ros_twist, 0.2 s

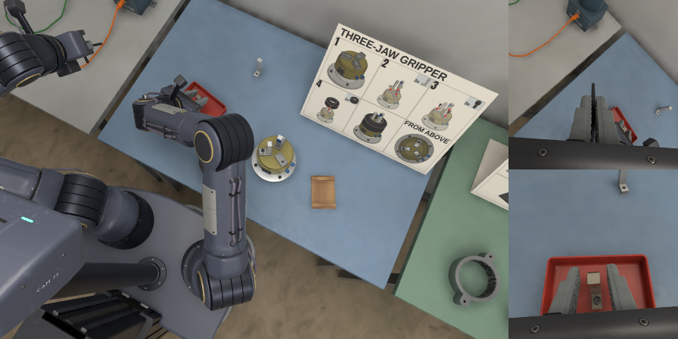R 477 130 945, 70 -13 -70, -18 -98 0, 30. L 361 303 1235, 61 21 -77, 60 -76 27, 4. Base. Camera 120 -241 1915, 23 12 -96, 46 -89 0

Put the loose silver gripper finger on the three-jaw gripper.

right_twist: {linear: {x: -0.008, y: -0.002, z: 0.116}, angular: {x: -0.01, y: 0.01, z: 0.00}}
right_gripper: {position: 0.034}
left_twist: {linear: {x: 0.000, y: 0.000, z: 0.000}, angular: {x: 0.00, y: 0.00, z: 0.00}}
left_gripper: {position: 0.000}
cmd_vel: {linear: {x: 0.000, y: 0.000}, angular: {z: 0.00}}
